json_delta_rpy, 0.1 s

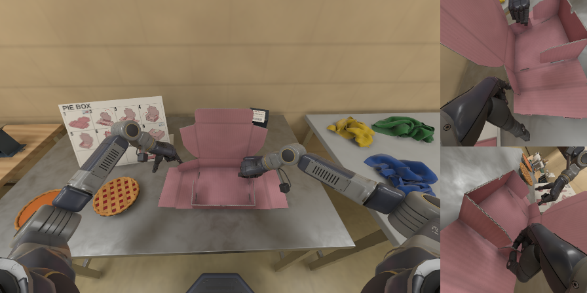R 508 -117 33, 31 0 -95, 2 100 1, 0, tips 18 35 105, 20 50 106, 7 45 63, -10 43 56, -22 41 51. L 540 225 63, -6 13 -99, -46 88 14, 71, tips 15 12 123, 15 -105 124, 6 -43 74, -10 -40 66, -22 -39 60. Base. Head 0 45. Camera 111 1 613, 71 0 -71, 0 -100 0

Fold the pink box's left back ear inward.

{"left": {"position": {"x": -12.8, "y": -6.9, "z": 0.0}, "rotation": {"roll": 0.4, "pitch": -0.6, "yaw": -0.5}}}
